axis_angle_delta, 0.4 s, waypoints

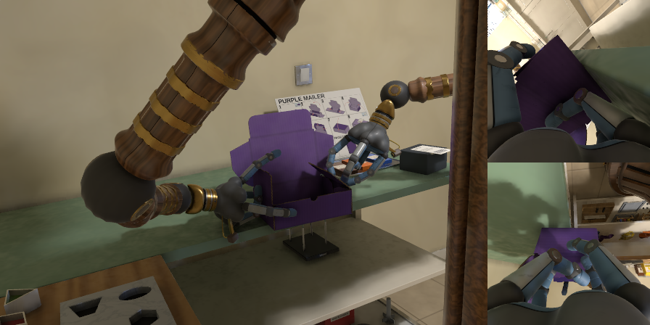R 561 -153 923, 5 59 -81, -65 63 42, 0, tips 0 35 122, 8 0 178, 1 51 179, -45 8 179. L 589 77 893, -5 -96 -26, -5 26 -96, 83, tips 0 -38 115, 93 2 178, 0 -141 160, -86 -3 179. Base. Camera -370 563 1299, 89 -38 -25, -41 -91 -9

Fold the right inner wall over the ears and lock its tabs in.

right position: -0.1 0.6 -0.6; rotation: -1.00 0.08 0.03 18.6; thumb: 0.0 0.0 0.0; index: 0.0 0.0 0.0; middle: -0.3 -0.8 -0.1; ring: -0.6 -0.8 0.2
left position: -0.1 -0.2 0.1; rotation: 0.78 -0.46 -0.42 0.1; gripper: 8.5; thumb: 0.0 0.2 1.3; index: -1.2 -0.3 0.1; middle: -0.1 0.0 0.0; ring: 0.3 -0.1 0.0
base: 0.0 0.0 0.0
